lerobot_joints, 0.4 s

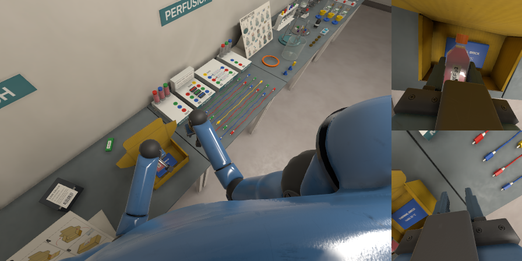R joints -8 5 102 -2 -92 8, 514 -160 903, 26 0 -97, 0 -100 0, 34. L joints -29 0 107 -8 -100 51, 423 64 897, 16 7 -98, 41 -91 0, 44. Torso joints 758. Base. Camera 94 -22 1668, 49 -17 -86, -33 -94 0
{"right_j1.pos": -8.3, "right_j2.pos": 4.7, "right_j3.pos": 101.8, "right_j4.pos": -2.1, "right_j5.pos": -91.9, "right_j6.pos": 8.1, "right_grip.pos": 36, "left_j1.pos": -28.6, "left_j2.pos": -0.4, "left_j3.pos": 107.4, "left_j4.pos": -8.2, "left_j5.pos": -100.4, "left_j6.pos": 50.6, "left_grip.pos": 46, "t1.pos": 757.8, "forward.pos": 0.0, "left.pos": 0.0, "turn_left.pos": 0.0}

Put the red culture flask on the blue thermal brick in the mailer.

{"right_j1.pos": -8.4, "right_j2.pos": 4.7, "right_j3.pos": 101.9, "right_j4.pos": -2.1, "right_j5.pos": -91.9, "right_j6.pos": 8.1, "right_grip.pos": 36, "left_j1.pos": -28.4, "left_j2.pos": -1.1, "left_j3.pos": 100.7, "left_j4.pos": -8.0, "left_j5.pos": -93.2, "left_j6.pos": 51.4, "left_grip.pos": 42, "t1.pos": 757.8, "forward.pos": 0.1, "left.pos": 0.1, "turn_left.pos": 0.0}
